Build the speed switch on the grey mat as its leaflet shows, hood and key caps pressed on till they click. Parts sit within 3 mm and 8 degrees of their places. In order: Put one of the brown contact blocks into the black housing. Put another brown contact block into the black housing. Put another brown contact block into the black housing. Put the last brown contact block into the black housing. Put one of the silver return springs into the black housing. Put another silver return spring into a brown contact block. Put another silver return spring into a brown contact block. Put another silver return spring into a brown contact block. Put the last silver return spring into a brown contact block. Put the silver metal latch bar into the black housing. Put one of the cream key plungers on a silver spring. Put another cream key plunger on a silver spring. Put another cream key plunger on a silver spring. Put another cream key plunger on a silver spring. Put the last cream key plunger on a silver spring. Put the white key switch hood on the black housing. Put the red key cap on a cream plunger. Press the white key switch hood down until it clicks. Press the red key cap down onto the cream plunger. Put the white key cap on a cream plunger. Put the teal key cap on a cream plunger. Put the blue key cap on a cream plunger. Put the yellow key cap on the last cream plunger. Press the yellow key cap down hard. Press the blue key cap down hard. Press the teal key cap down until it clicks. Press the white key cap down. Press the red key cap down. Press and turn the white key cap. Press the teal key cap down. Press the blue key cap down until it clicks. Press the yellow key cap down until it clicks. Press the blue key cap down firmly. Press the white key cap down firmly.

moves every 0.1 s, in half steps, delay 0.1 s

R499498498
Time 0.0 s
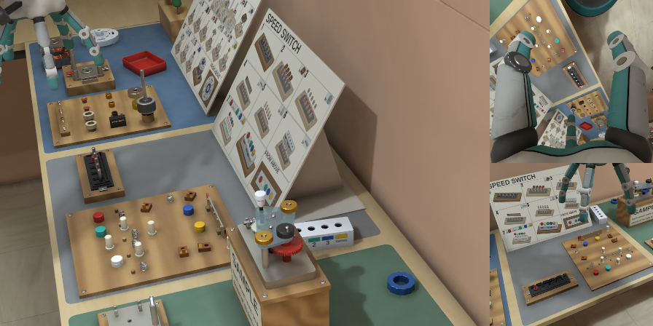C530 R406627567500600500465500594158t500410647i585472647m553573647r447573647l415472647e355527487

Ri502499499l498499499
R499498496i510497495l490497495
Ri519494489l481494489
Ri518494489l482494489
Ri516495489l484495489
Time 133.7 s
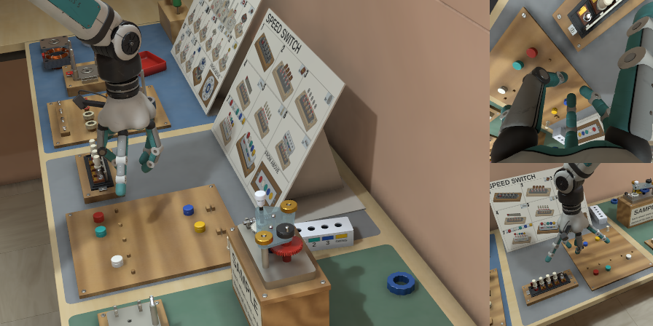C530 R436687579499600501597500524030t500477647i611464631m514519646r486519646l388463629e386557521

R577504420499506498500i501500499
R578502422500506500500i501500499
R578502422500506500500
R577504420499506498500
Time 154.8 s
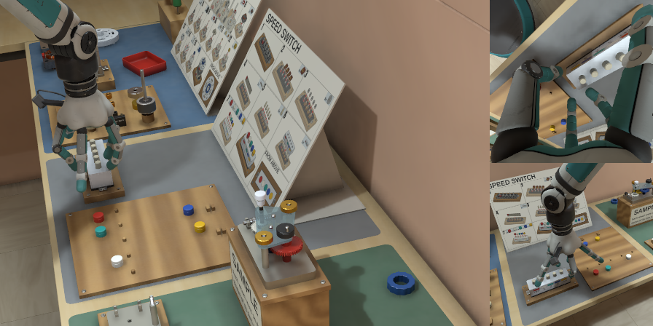C530 R413690588499600501596500529054t500465646i610464632m520529647r480529646l390464632e377556526

R514510395497494499500i502499498
R512518412
R507524443500496500500
R504524473
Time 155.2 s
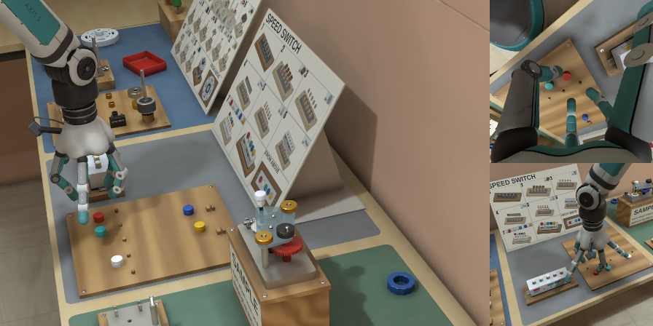C530 R416693567500600501594500533055t500464646i612463629m521529647r479529646l390464632e379549517

R501516489
hold
hold
hold
R498510501499500498500t500503500m498497500r502498500l497499498
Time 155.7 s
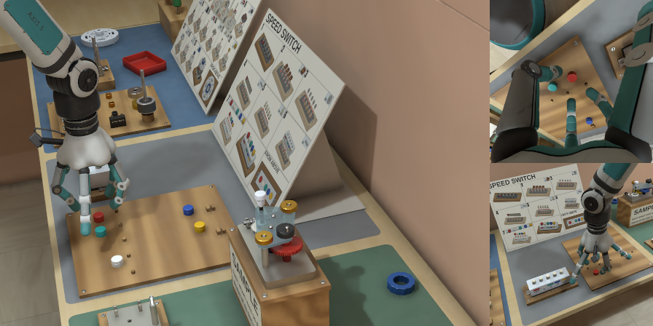C530 R417696565500600501594500534055t500464646i613463629m521529647r479529646l390464632e381550517

R496524501t500504500m497496500r503496500
R498528501t500504500m497496500
R499526498500500500500t500504500m497496500r503496500
R499520496t500504500m497496500r503496500
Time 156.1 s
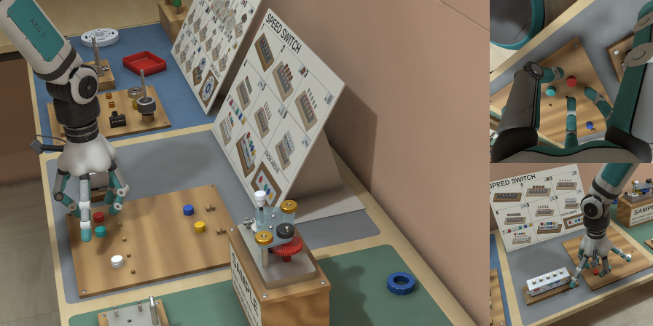C530 R416700566500600500594500534048t500468646i613463629m518525647r481526646l388464630e382553520

R499512498t500504500m497496500r503496500
Rt500504500m497496500r503496500
Rt500504500m497496500r503496500
Rt500504500m497496500r503496500
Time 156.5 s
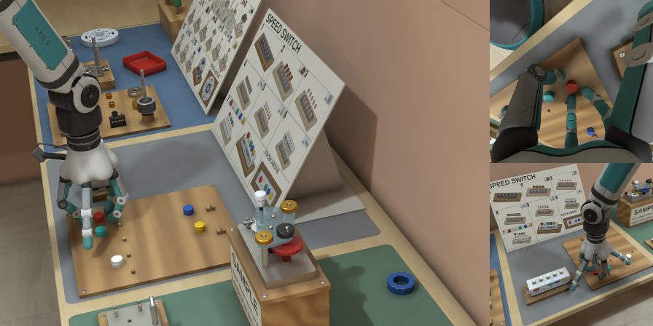C530 R416704566500600500594500534037t500473646i613463629m515521647r484522646l387463629e383555521

Rt500504500m497495500r503496500
Rt500504500m497495500r503496500
Rt500504500m497495500r503496500
Rt500504500m497495500r503496500
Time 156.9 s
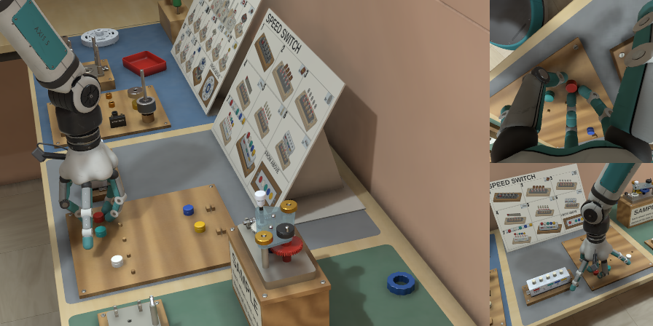C530 R416704566500600500594500534026t500478646i613463629m512516647r488517647l387463629e383555521

Rt500504501m496495500r503496500
Rt500504500m496495499r503496500
Rt500505500m496495499r503495500
Rt500506497i500500501m496495497r503495497l500500501
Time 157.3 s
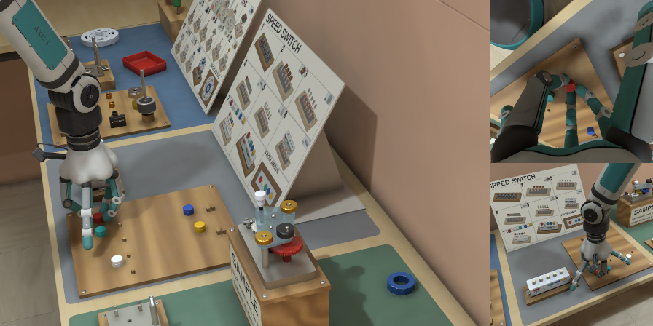C530 R416704566500600500594500534016t500482647i613463629m508511648r490513647l387463629e383555521

R497496499t500517489i495502504m491487490r509488490l504501503
R496486499t500526481i494502505m485480482r514481483l506502505
R491472505t500528479i492503507m485479481r515479482l508503507
R473464526t500527481i495502504l506502504
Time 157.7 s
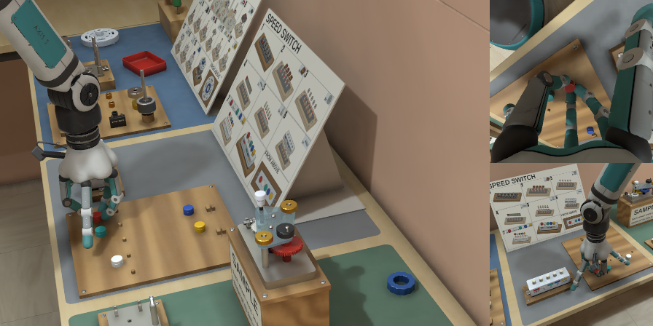C530 R416702566500600500594500534012t500484646i607465634m507509646r491512646l392465634e382554521

R451460550i497501502m486480483l503501503
R437464571500502500500i498500501l502500501
R432470583500504500500
R447472595500504500500i502499499l501500501
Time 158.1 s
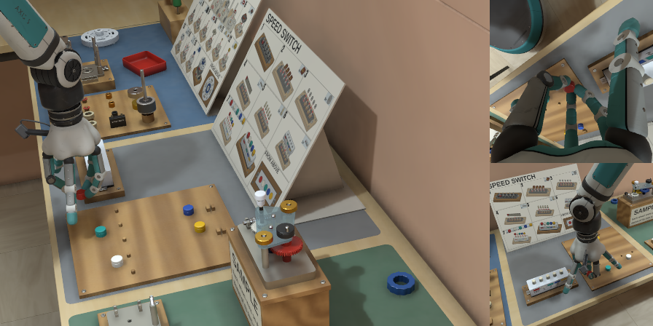C530 R406695577501600500594499533012t500484646i598468641m507509646r491512646l400467640e375551522

R467472605501506502500l504502502
R495474609501506502500
R520474607500504500500
R531478597502504499500m485480483l504501502
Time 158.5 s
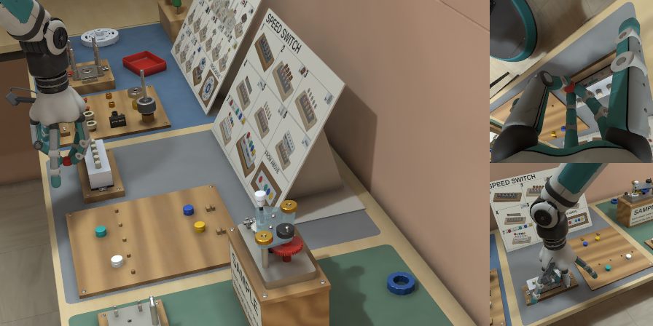C530 R399689600500600499596500529012t500484646i599467640m507509646r491512646l404469642e370557531

R531484584i500501500l505502503
R522496556
R511508528i499501501l504501502
R505508509i497501501
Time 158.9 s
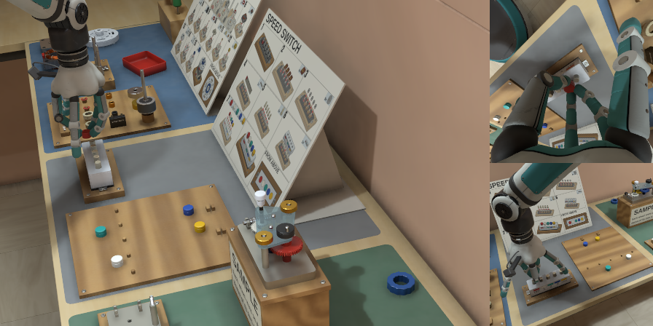C530 R406687619500600499596500528012t500484646i599468640m507509646r491512646l409471645e372570539

hold
hold
Ri496501502
Ri494502503r516479482
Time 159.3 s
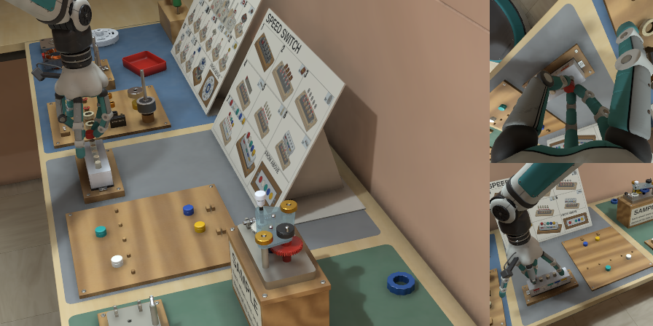C530 R406688620501600500596500528012t500484646i596469642m507509646r491512646l410471645e373571540

R500500500
R501500504501500502500
R501502502
R500504500
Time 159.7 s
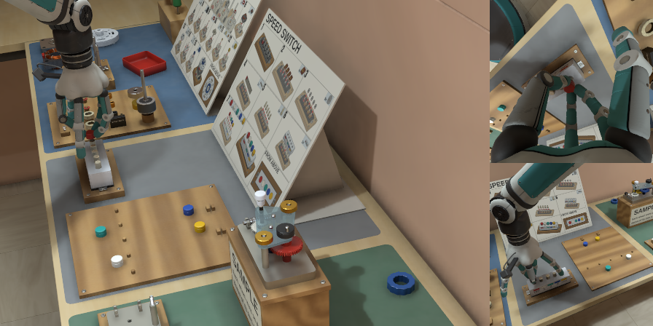C530 R407688621500600500596500528012t500484646i591471644m507509646r491512646l410471645e373572540

R499508498
R499508496
R499508496
R499508496
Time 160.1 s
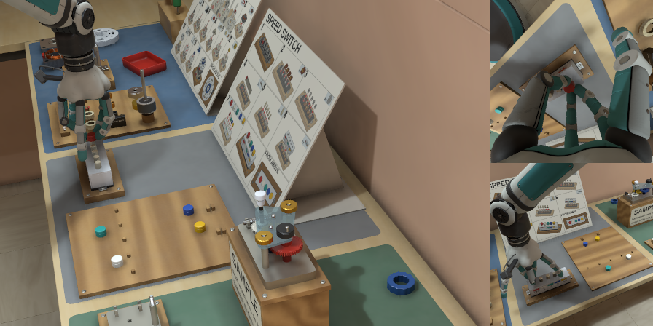C530 R407690621500600500596500528012t500484646i590471645m507509646r492512646l410471645e373573541

R499504498
hold
hold
R497498497
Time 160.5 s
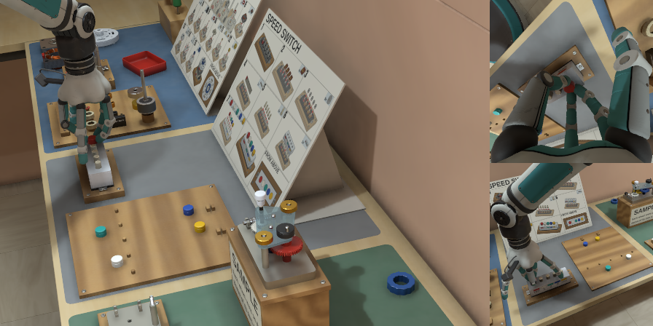C530 R407691621500600500596500528012t500484646i590471645m507509646r492512646l410471645e374574541

R497502497
R499506498
R499510498
R499514496
